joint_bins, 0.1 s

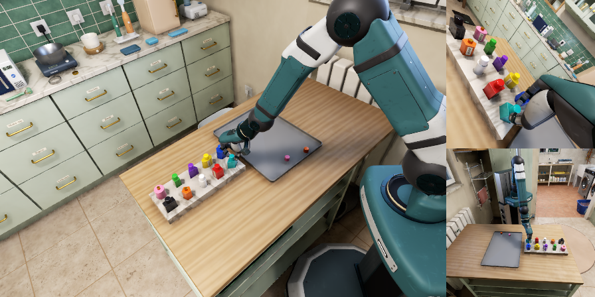R joints 35 35 120 -12 -5, 499 -309 846, -2 -3 -100, 86 -51 0, 10, tips 15 28 124, 16 61 125, 7 45 63. Torso joints 620. Base. Camera 438 335 1550, 9 -69 -72, -100 -4 -9

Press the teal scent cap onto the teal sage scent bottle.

129 124 130 130 127 62 128 123 128 128 135 128 128 129 130 128 128 128 128
